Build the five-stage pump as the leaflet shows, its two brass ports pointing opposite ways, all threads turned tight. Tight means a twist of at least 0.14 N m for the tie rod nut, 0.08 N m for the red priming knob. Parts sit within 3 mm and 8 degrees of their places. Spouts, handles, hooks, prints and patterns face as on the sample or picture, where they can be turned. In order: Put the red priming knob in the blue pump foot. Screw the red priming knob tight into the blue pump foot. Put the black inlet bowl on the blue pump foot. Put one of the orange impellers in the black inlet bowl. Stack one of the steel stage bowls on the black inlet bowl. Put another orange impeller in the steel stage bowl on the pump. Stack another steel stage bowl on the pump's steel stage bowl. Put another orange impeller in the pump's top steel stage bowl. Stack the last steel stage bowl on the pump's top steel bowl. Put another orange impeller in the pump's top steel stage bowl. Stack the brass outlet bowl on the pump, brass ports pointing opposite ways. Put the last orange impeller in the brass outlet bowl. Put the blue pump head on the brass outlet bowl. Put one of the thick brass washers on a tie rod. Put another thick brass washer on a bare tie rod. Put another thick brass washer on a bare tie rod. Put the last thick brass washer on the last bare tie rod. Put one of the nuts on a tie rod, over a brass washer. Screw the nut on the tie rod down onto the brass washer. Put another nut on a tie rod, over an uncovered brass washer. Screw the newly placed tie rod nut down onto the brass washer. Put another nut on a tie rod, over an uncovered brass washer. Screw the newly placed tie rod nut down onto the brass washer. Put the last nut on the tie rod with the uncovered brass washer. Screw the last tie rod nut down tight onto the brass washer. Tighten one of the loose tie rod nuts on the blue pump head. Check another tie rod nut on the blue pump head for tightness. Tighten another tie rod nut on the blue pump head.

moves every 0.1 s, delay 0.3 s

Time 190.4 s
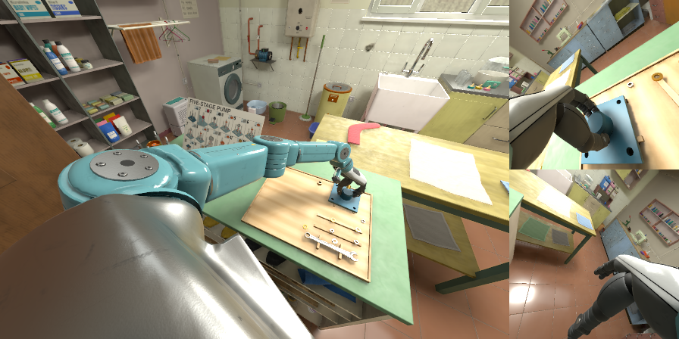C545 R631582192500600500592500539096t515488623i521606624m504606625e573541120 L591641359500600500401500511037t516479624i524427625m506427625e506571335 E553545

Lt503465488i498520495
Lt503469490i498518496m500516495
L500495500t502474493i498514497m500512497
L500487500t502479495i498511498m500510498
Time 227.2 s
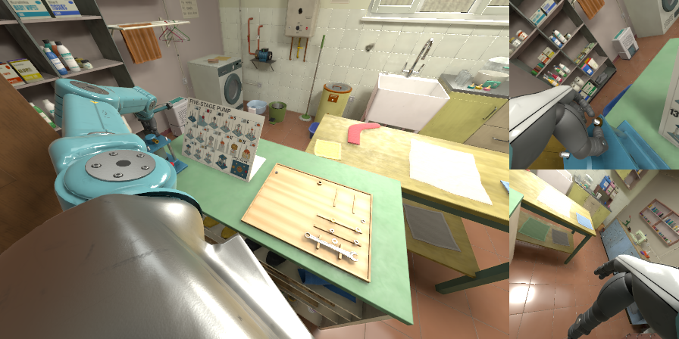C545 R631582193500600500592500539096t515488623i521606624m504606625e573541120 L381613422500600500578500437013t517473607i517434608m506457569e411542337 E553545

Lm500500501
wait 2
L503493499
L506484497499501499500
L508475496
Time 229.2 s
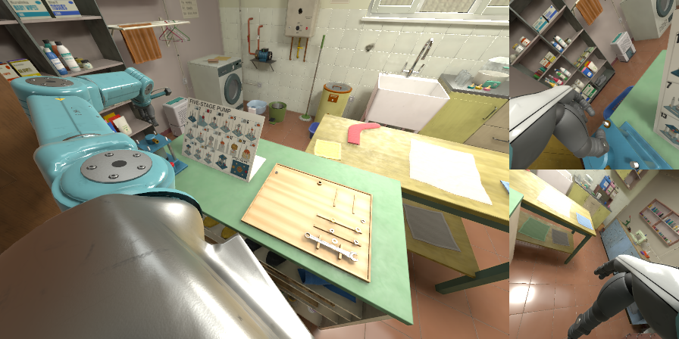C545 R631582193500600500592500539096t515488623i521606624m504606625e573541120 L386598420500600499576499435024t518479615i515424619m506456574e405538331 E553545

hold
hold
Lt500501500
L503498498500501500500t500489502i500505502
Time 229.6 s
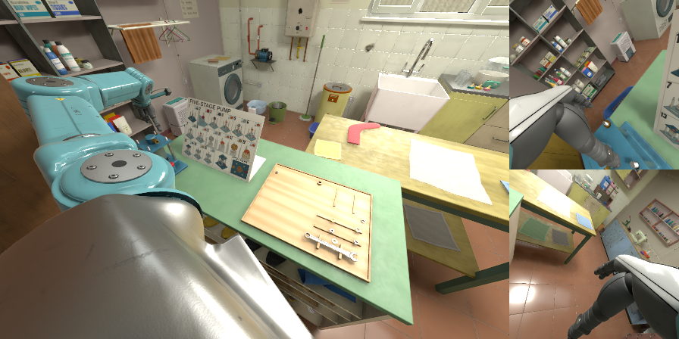C545 R631582193500600500592500539096t515488623i521606624m504606625e573541120 L386598420500600499576499435069t516510623i515396624m506456574e405538331 E553545

L510492495500502500500t500483502i500511502
L522491490500504500500t500484501i500511501
L536498483500507500500t500489500i500512500
L546506478500509500500t500490500i500511500
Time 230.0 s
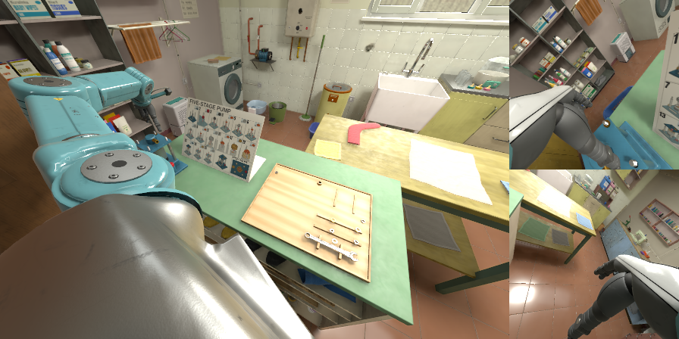C545 R631582193500600500592500539096t515488623i521606624m504606625e573541119 L387597419500600499575499434066t515508624i515397624m506456574e405538331 E553545

L549509477500509500500t500487500i500512500
L550510476500509499500t500487500i500512500
L550510476499509499500t500489500i500511500
L551510476499510499500t500491500i500512500
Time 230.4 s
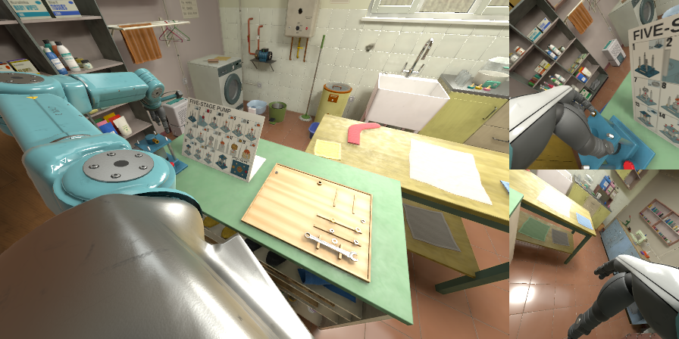C545 R631582193500600500592500539096t515488623i521606624m504606625e573541120 L402597412500600500568500427042t515491625i515412625m506456574e401534325 E553545

L551510477499510500500t500495500e501503502
L550511476500510500500t500498499i500505499
L550510477500509499500i500502500
L551510476499509499500
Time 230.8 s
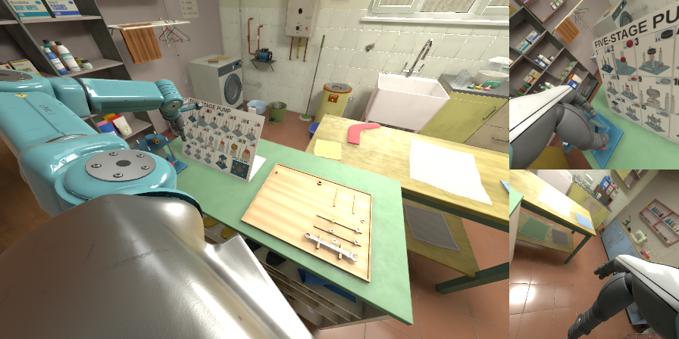C545 R631582193500600500592500539096t515488623i521606624m504606625e573541120 L424601402500600500557500418021t515478625i515427626m506456574e399533322 E553545

L551510477499510500500t500496500i500504500
L550510477500510500500t500500501i500501500
L550510477500509499500i500501500
L550510476499509499500t500497499i500505499m500500499
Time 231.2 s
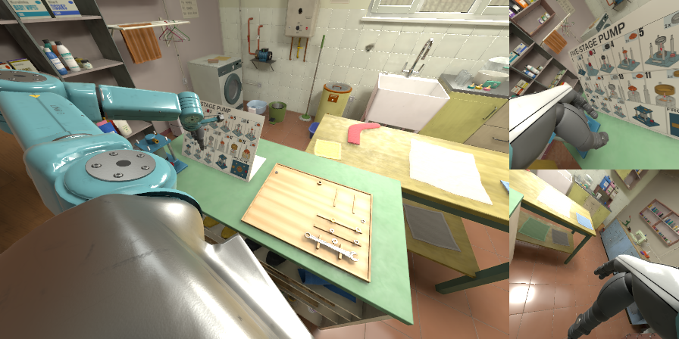C545 R631581193500600500592500539096t515488623i521606624m504606625e573541120 L445605391500600500546500411019t515477624i515430625m506456574e401534325 E553545

L551510476499510500500t500498500i500501500m500500501
L550510477500510500500t500494499i500505499m500500499
L550510477500509500500t500500501i500499500m500500501
L550510476500509500500t500498500i500502500
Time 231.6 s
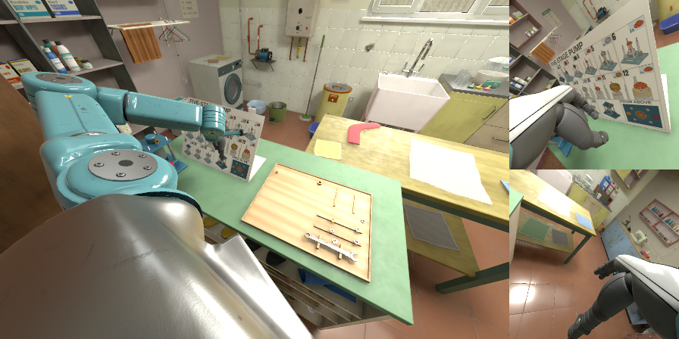C545 R631581193500600500592500539096t515488623i521606624m504606625e573541120 L466609382500600500533500406015t515475624i515433625m506456573e407537333 E553545

L551510476500510500500t500502500i500498500
L551510476499510500500t500501500i500499501
L550510477499510500500e543516519
L550510477500509499500
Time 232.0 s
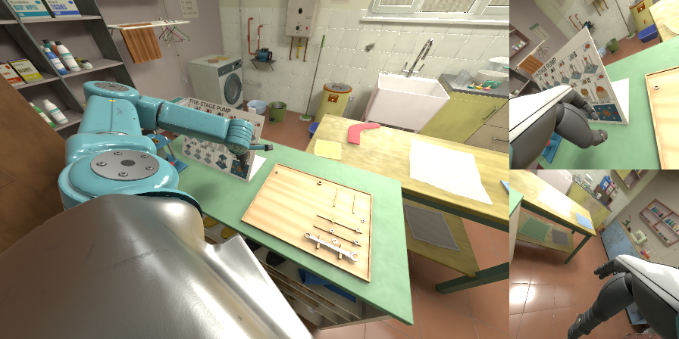C545 R631581193500600500592500539096t515488623i521606624m504606625e573541120 L488614371500600500519500402012t515473624i515434625m506457574e420544344 E553545

L550509477500509499500
L550510476500510500500
L550510476500510500500
L550510476500509500500
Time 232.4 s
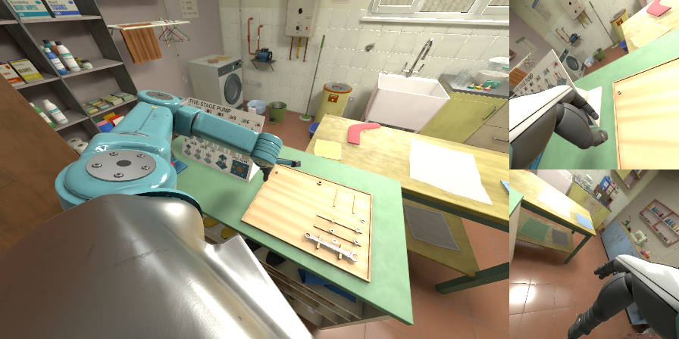C545 R631582193500600500592500539096t515488623i521606624m504606625e573541120 L509618361500600500505500400014t515474624i515433626m506457574e438552352 E553545

L550509477500509500500e549513498
L551509477500510499500e548510495
L551509476500510499500e546510492
L550510476500510499500e545511488
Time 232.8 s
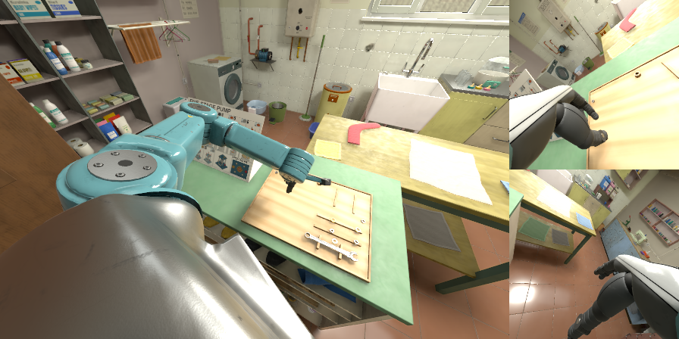C545 R631582193500600499592500539096t515488623i521606624m504606625e573541120 L531622351500600499492499400014t515474624i515433626m506457574e459560354 E553545

L550510476500510500500e544509485
L549511477500509500500e542508483
L547513478500509499500e539509481
L537517482500507499500e530510482
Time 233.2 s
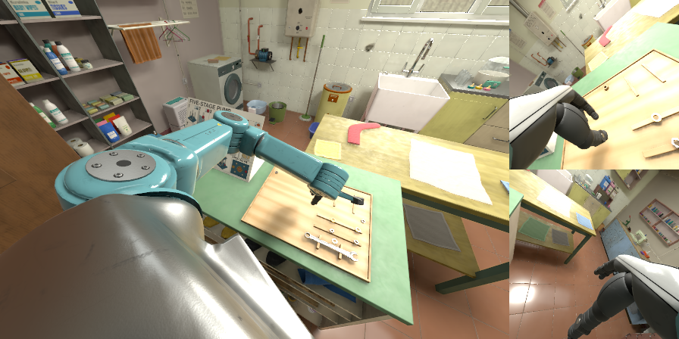C545 R631582193500600499592500539096t515488623i521606624m504606625e573541120 L552626341500600499477500403014t515474624i515433626m506457574e480564351 E553545

L521520490500504499500e517510487
L508517496500502499500
L502510499
hold
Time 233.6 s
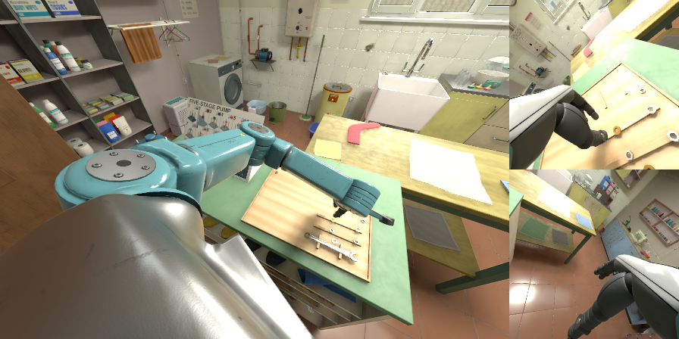C545 R631581193500600500592500539096t515488623i521606624m504606625e573541120 L570632333500600499466499406014t515474624i515433626m506457574e496568343 E553545

hold
hold
hold
hold
hold
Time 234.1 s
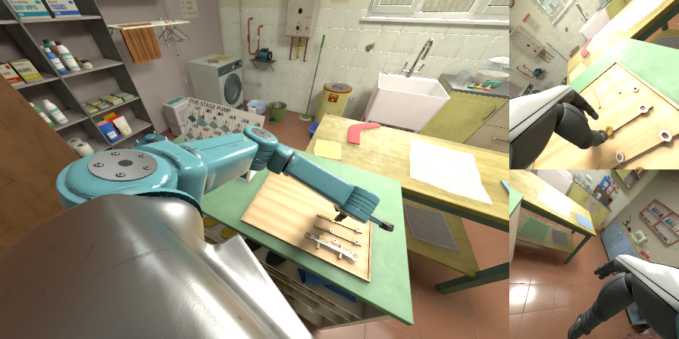C545 R631581193500600500592500539096t515488623i521606624m504606625e573541120 L571636332501600499465500406014t515474624i515433626m506457574e498570341 E553545

L500507500
L499514500
L499518499501500501500
L500517499
L500515500
L499512500
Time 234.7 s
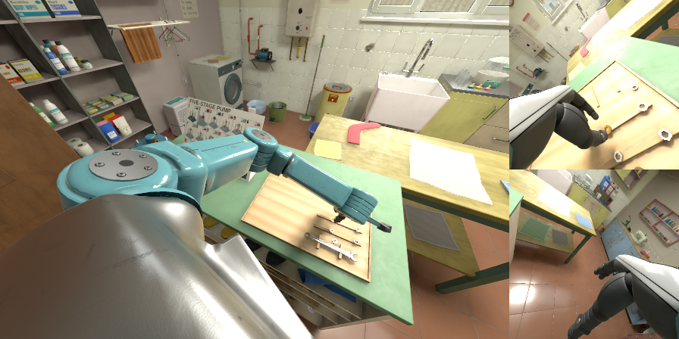C545 R631581192500600500592500539096t515488623i521606624m504606625e573541120 L571639332500600499465500406014t515474624i515433626m506457574e498572340 E553545

L500506500
L500502500
hold
hold
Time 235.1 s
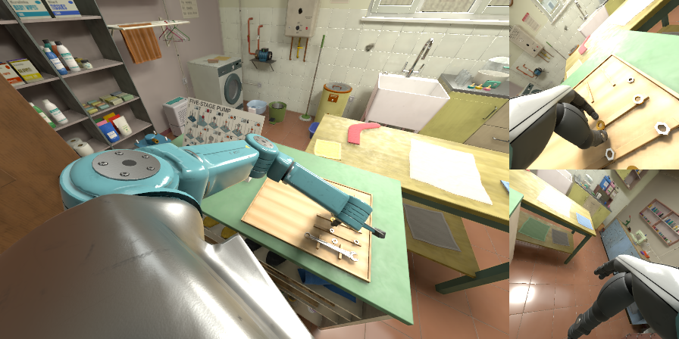C545 R631581192500600500592500539096t515488623i521606624m504606625e573541120 L571645332500600500465500406014t515474624i515433626m506457574e498575338 E553545

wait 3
Lt500495500i500507500
hold
Lt500495500i500507499
Lt500495500
Lt500499499i500504499
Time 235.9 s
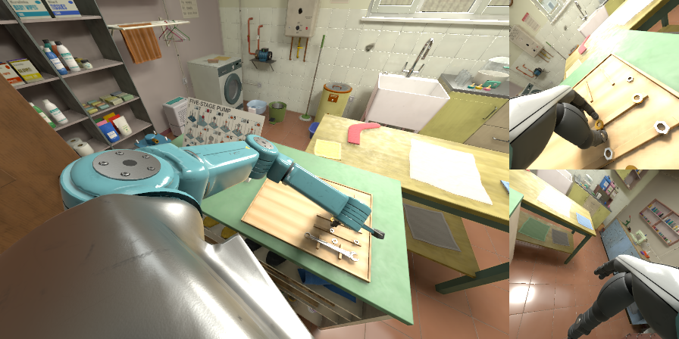C545 R631581192500600500592500539096t515488623i521606624m504606625e573541120 L571646332500600500465500406013t515473624i515434626m506457574e498575338 E553545

Lt501495498i501507498m500500498
Lt501492497i502511497m500500497
Lt501490497
Lm500500497
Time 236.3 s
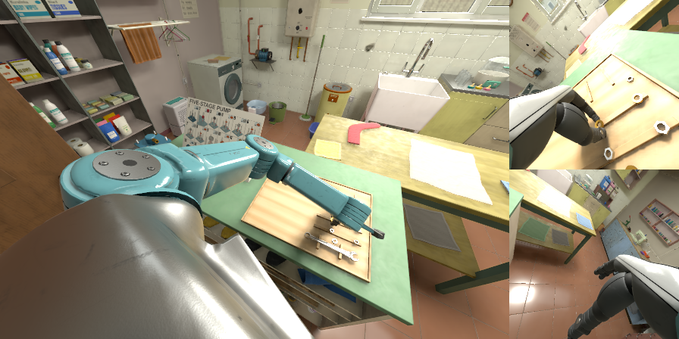C545 R631581193500600500592500539096t515488623i521606624m504606625e573541120 L571646332500600500465500406006t515469625i515439625m506456574e498575338 E553545

Lm500500497
Lm500500497
Lm500500497
hold
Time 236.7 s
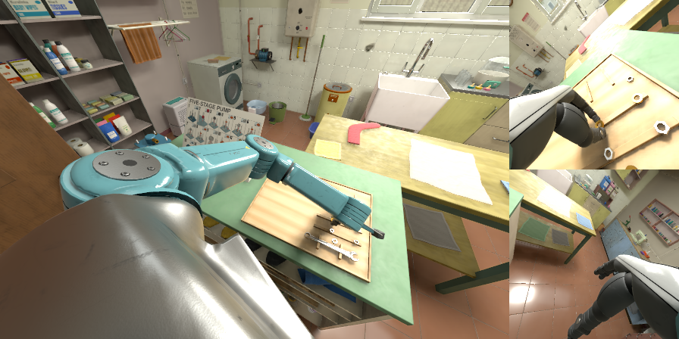C545 R631581192500600500592500539096t515488623i521606624m504606625e573541120 L571646332500600500465500406004t515468624i516441625m506456571e498575338 E553545

L500494500m500500497
L500483500
L494470502500499500500t502491498m500500497e495484511
L484462506500497500500e487479517
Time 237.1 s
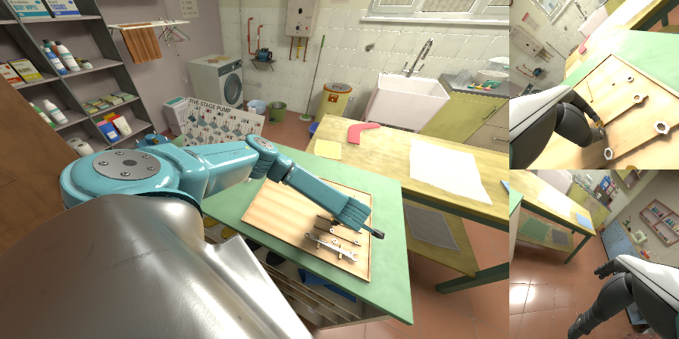C545 R631581192500600500592500539096t515488623i521606624m504606625e573541120 L570646332500600500465500406004t515468624i516441625m506456568e498575338 E553545

L470465511500494500500m500499497e477482520
L458475516500491500500e467488520
L450483518500489501500e461491519
L448487519500489501500e458490517
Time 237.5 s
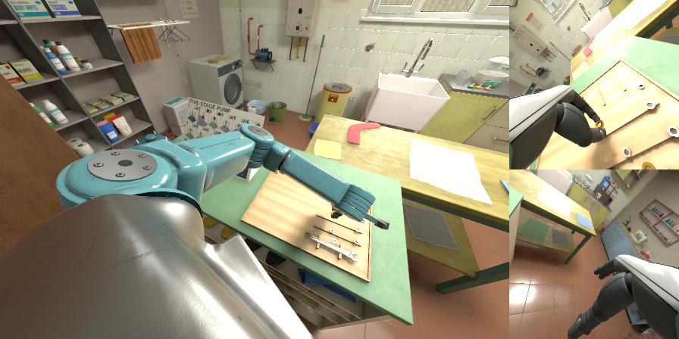C545 R631582193500600500592500539096t515488623i521606624m504606625e573541120 L566633334500600500468500405005t515468624i516441625m507456565e496570343 E553545

L448488519500489501500
L448488519500489501500
L448489518499489501500
L448489519500489500500
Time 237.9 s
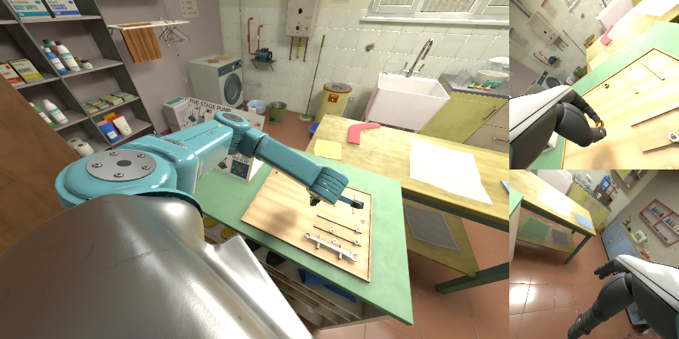C545 R631582193500600500592500539096t515488623i521606624m504606625e573541120 L545625341500600501483501402005t516468624i516441625m507455563e480565350 E553545

L448489519500489500500
L448488519500489501500
L448489519500489501500
L448489519500489501500
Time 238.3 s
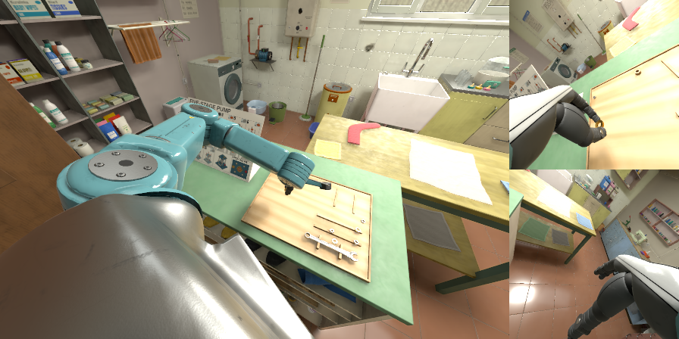C545 R631582193500600500592500539096t515488623i521606624m504606625e573541120 L523620349500600500498500400005t516468624i516441625m507455563e460561354 E553545

L448490519500489500500
L448490518500489500500
L448490518500490501500
L448490519500490501500
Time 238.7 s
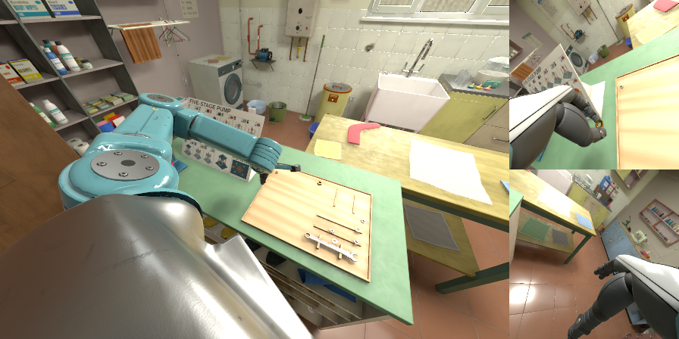C545 R631582193500600500592500539096t515488623i521606624m504606625e573541120 L501615357500600500515500401005t516468624i516441625m507455563e438553352 E553545

L448491519500489500500
L447491519500489500500e461480468
L447490519500489501500e465484467
L448491519500489500500
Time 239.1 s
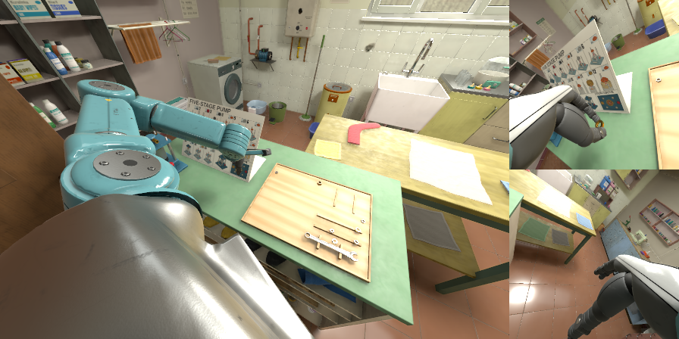C545 R631582193500600500592500539096t515488623i521606624m504606625e573541120 L479611365500600500530500404005t516468624i516441625m507455563e418543343 E553545

L448492519500489500500
L448492519500489501500
L448492519501489501500
L447492519501490500500
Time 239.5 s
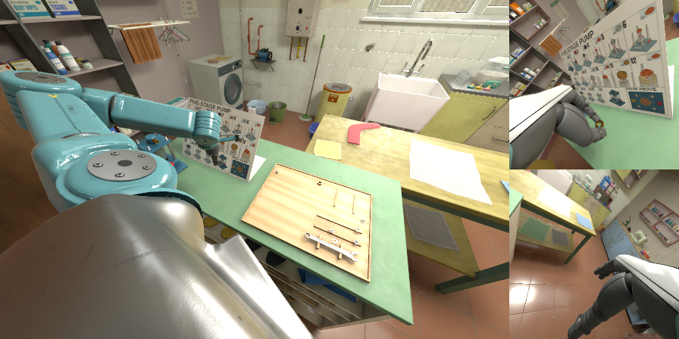C545 R631582193500600500592500539096t515488623i521606624m504606625e573541120 L456608373500600500545500411005t516468624i516441625m507455563e404536329 E553545

L447492519500490500500e489496479
L447493519500489500500
L448493519500489500500
L447494519500489501500
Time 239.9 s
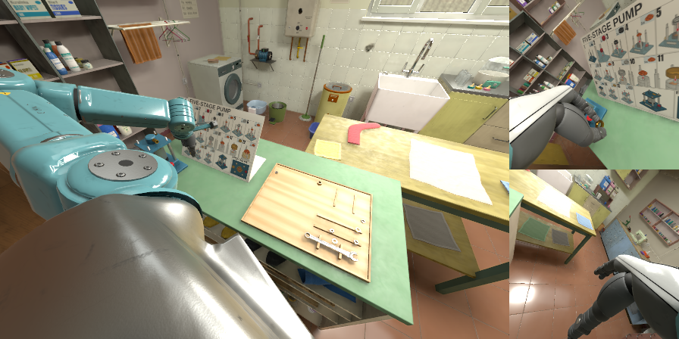C545 R631582193500600500592500539096t515488623i521606624m504606625e573541120 L434604381500600500558500419005t516468624i516441625m507455563e397530318 E553545

L447494519501489501500
L447494519501489501500
L447494519500490500500
L448494519500490500500
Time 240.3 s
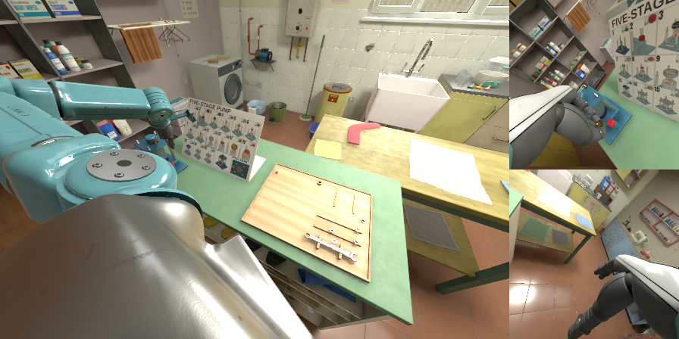C545 R631582193500600500592500539096t515488623i521606624m504606625e573541120 L412602390499600500570500429005t516468624i516441625m507455563e394529312 E553545

L448494519501489501500e503509509
L448495519501489501500
L453499517500490500500
L464506513500493501500
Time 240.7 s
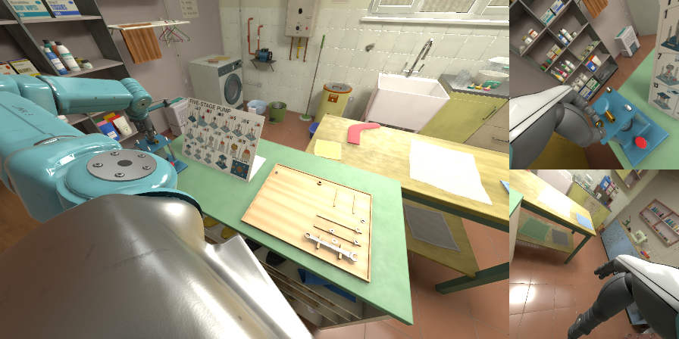C545 R631582193500600500592500539096t515488623i521606624m504606625e573541120 L389599398500600500581500441005t516468624i516441625m507455563e395529313 E553545

L478512509501496501500
L491514504
L499511501
L500506500500500500500
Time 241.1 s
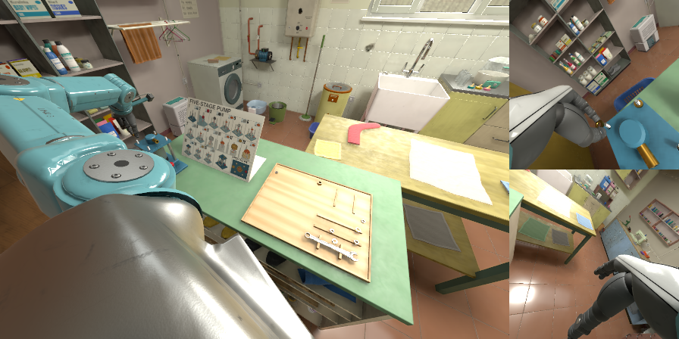C545 R631581193500600500592500539096t515488623i521606624m504606625e573541120 L371600404499600499587500451005t516468624i516441625m507455563e398533320 E553545

hold
hold
hold
hold
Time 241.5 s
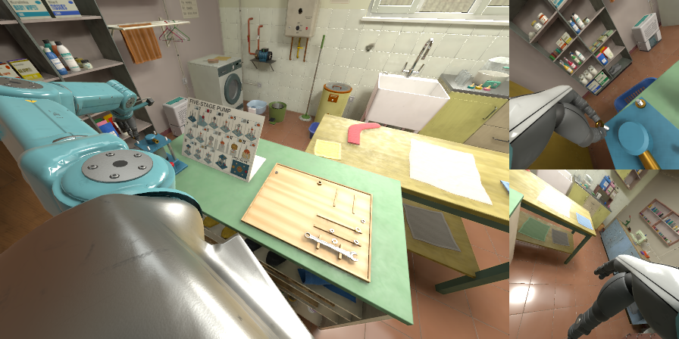C545 R631582193500600500592500539096t515488623i521606624m504606625e573541120 L370604404500600500588500452005t516468624i516441625m507455563e399535322 E553545

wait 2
L500503500
L499506501
L499506501
L500505501
L500503500
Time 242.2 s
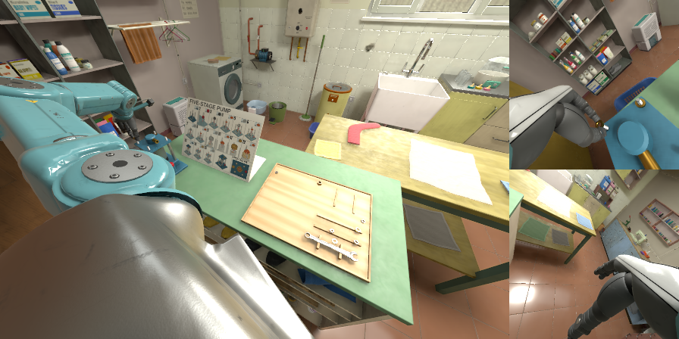C545 R631582193500600500592500539096t515488623i521606624m504606625e573541120 L370604404500600500588500452005t516468624i516441625m507455563e399535322 E553545

hold
hold
hold
hold
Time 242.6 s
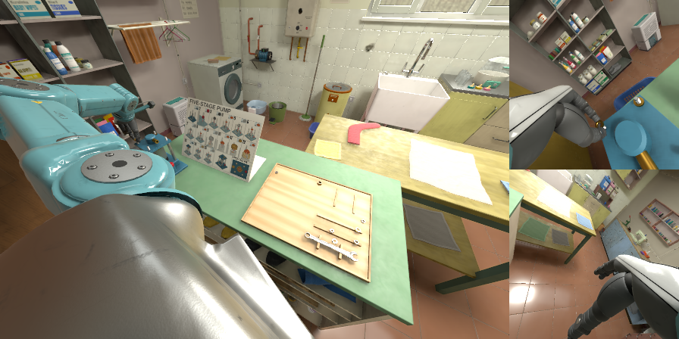C545 R631582193500600500592500539096t515488623i521606624m504606625e573541120 L370606405500600500588500452005t516468624i516441625m507455563e399536323 E553545

hold
hold
L499502500
L499504500
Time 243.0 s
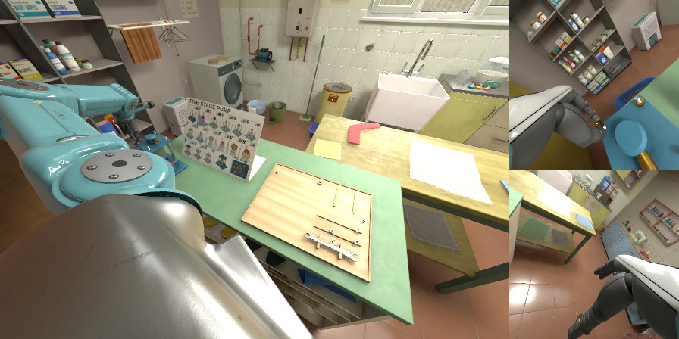C545 R631582193500600500592500539096t515488623i521606624m504606625e573541120 L370606405500600500588500452005t516468624i516441625m507455563e399536323 E553545

L500505500
L500505500
hold
L500501500
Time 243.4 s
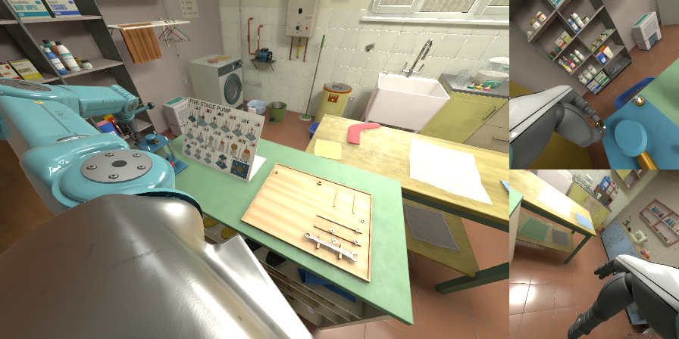C545 R631582193500600500592500539096t515488623i521606624m504606625e573541120 L370607405500600500588500452005t516468624i516441625m507455563e399536323 E553545

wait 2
Lt501495499i500504499
Lt500499500i500501500
Lt500501500i500499500
Lt500502500i500499500
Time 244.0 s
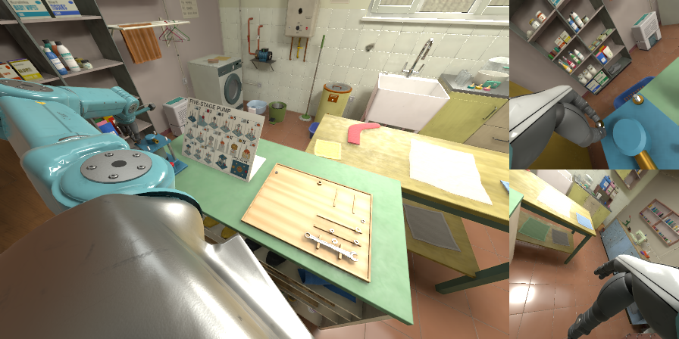C545 R631582193500600500592500539096t515488623i521606624m504606625e573541120 L369608405500600500588500452005t516468624i516441625m507455563e399537323 E553545

Lt500502500i500498500
Lt500503500i500497500
Lt500504500i500494500m500501504
Lt500503500
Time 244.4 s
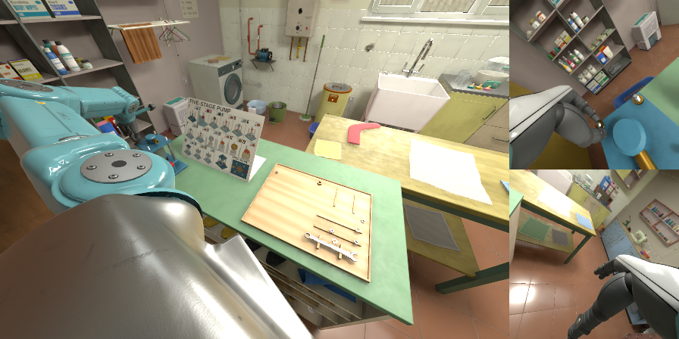C545 R631582193500600500592500539096t515488623i521606624m504606625e573541120 L370608405500600500588500452008t515470624i516440626m507455563e399537323 E553545

Lt500501500i499496500m500501508
Lm500500505
Lm500500504
Lm500500502
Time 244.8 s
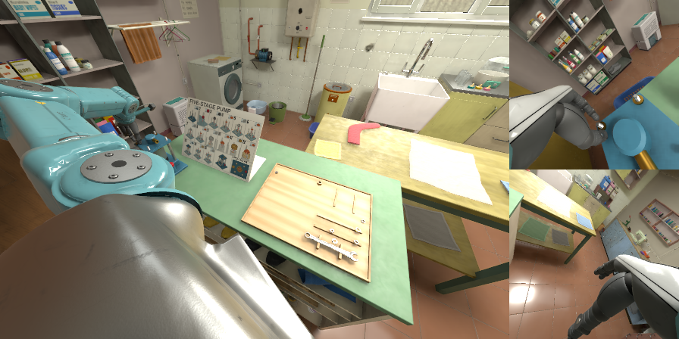C545 R631582193500600500592500539096t515488623i521606624m504606625e573541120 L369608405500600500588500452013t515474624i516435626m507456566e399537323 E553545

Lm500500502
Lm500500502
Lm500500502
L500494500m499500502
L500482500
L507472497500501500500
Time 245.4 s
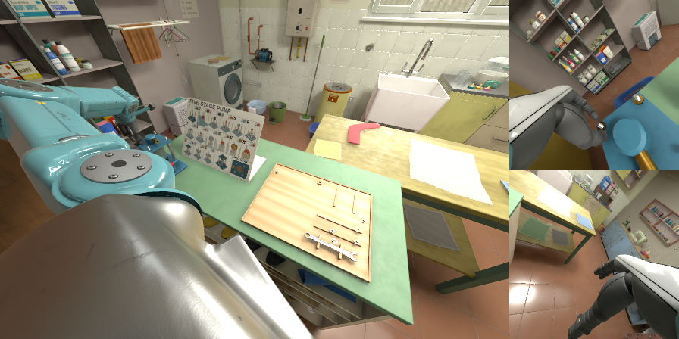C545 R631582193500600500592500539096t515488623i521606624m504606625e573541120 L369608405500600500588500452014t515474624i515433626m507457572e399537323 E553545

L519468492500503500500m500500501
L532476488500506500500
L544492484500508500500
L551505482500509500500
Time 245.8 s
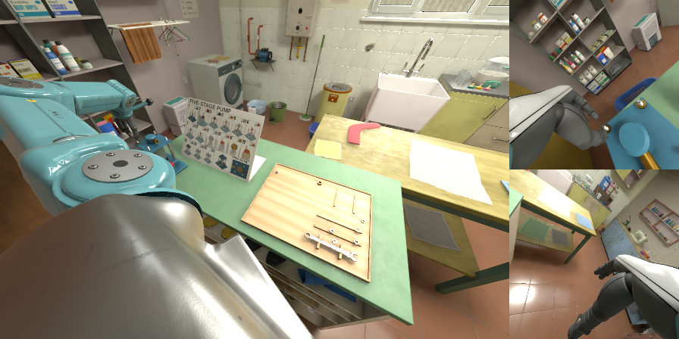C545 R631581192500600500592500539096t515488623i521606624m504606625e573541119 L371602404500600500587500451014t515474624i515433626m506457574e398534321 E553545

L553510480499510500500
L553510480499510499500e496499491
L554510480499510499500
L553510481500510499500
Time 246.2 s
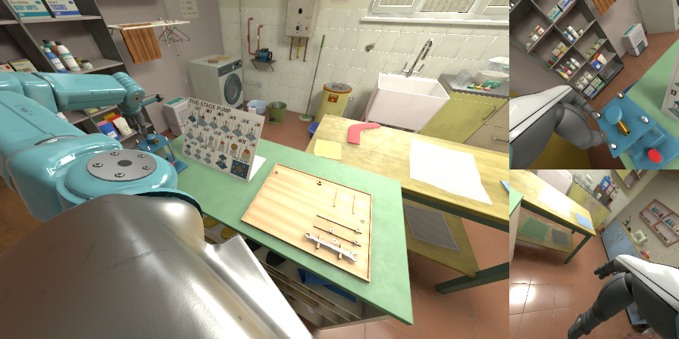C545 R631582193500600500592500539096t515488623i521606624m504606625e573541120 L387597398499600501582501443014t515474624i515433626m506457574e395529314 E553545

L553510481499510499500
L553509480499510499500
L553509480500510500500
L553509480500510500500
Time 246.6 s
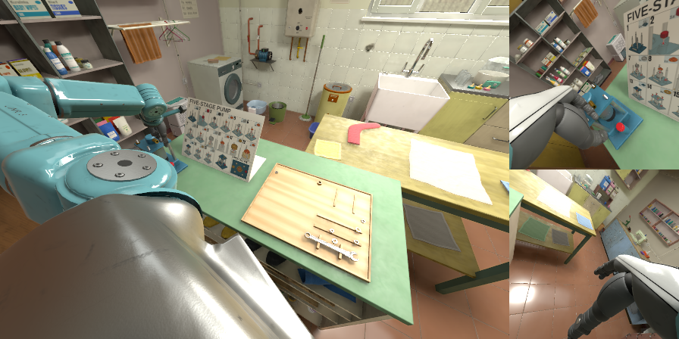C545 R631581193500600500592500539096t515488623i521606624m504606625e573541120 L410601390499600501572501431014t515474624i515433626m506457574e394528312 E553545

L553510481499510500500e509511520
L553510481499510499500
L553509481499509499500
L553509481500509500500
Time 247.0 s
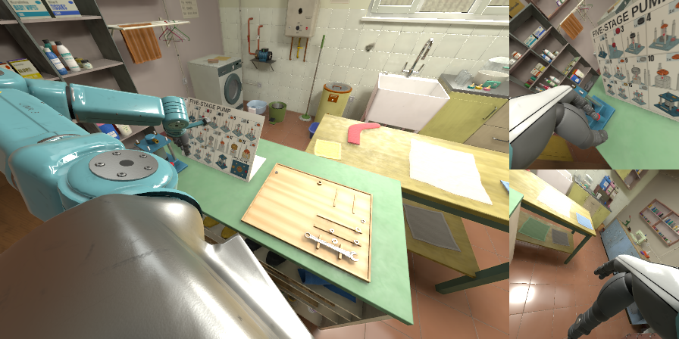C545 R631581193500600500592500539096t515488623i521606624m504606625e573541120 L433604381499600501561501421014t515474624i515433626m506457574e397529317 E553545

L553509480500510500500
L553509480500510500500
L553509480499510499500
L553509481499510500500
